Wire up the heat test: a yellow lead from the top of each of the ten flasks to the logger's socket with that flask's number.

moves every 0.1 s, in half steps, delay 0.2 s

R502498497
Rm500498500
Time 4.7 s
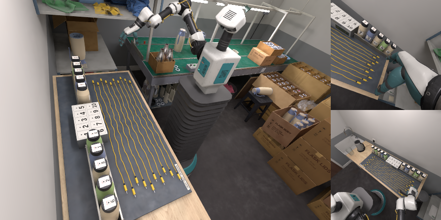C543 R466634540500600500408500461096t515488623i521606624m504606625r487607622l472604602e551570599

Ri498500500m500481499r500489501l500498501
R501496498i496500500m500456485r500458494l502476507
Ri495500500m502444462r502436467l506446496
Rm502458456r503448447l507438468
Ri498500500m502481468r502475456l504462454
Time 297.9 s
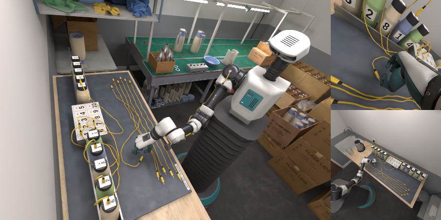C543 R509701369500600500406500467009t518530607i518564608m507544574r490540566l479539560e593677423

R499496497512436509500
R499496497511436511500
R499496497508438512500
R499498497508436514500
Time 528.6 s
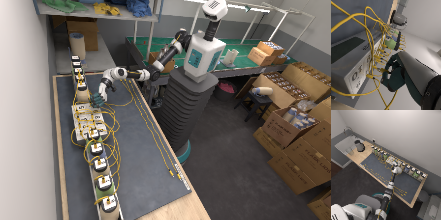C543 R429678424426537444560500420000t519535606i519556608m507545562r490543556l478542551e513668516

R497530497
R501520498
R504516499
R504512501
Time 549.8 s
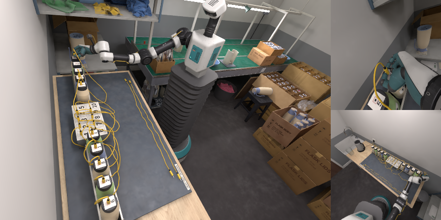C543 R375666522433555450440500580007t518531606i518563608m507543571r490540562l478540556e496658553

Rt500505500i500495500r500499503l501499503
Rl501499502
Ri500495500
Rt500501500i501495500
Rt501501498i501496498r500500499
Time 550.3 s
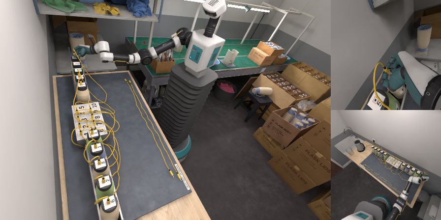C543 R375666522433555450440500580003t517534607i518560608m507543574r490540566l479539559e496658553

Rt502511493i503488492m500500498r500500497l500500498
Rt503520486i504482486m500500497l501500497
R504494500t503522486i503481486m500500497r500500497
Rt503522486i502480486m500500497r500500497l501501497
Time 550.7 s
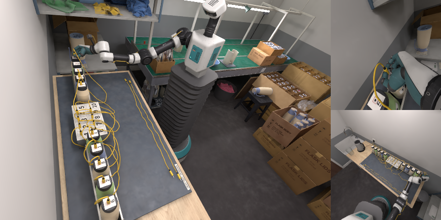C543 R375666522433555450440500580001t518534606i519557608m507543574r490540566l479539560e496658553

Rt503522487m500500497r500500497
Rt504521487m500500497r500500497l500500498
Rm500500497r500500497l500500498
hold
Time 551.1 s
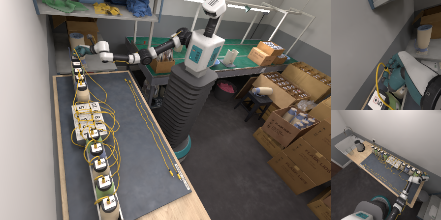C543 R375666522433555450440500580000t517537605i519556607m507543569r490540562l479540556e496658553

Rm500500497r500501497l500501498
R506496500504500500500
R504496500507500498500
R504500500507500498500m500501498r499501499l500501498
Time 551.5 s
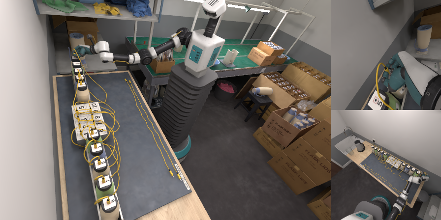C543 R375666522433555450440500580000t517537605i519556607m507543566r490540558l479540553e496658553

R504504500506500500500
R504508500507500498500
R504510500508500496500m500501499r500502499
R506514500508500501500
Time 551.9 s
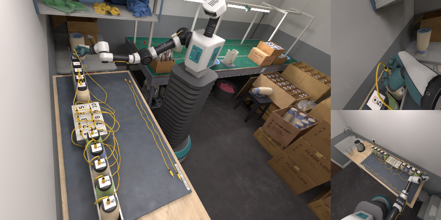C543 R375666522433557453440496580000t517537605i519556607m507544564r490541557l478541551e496657552

R507516498504500506500
R508518501496500505500
R507518503487500500500
R505516504488500491500
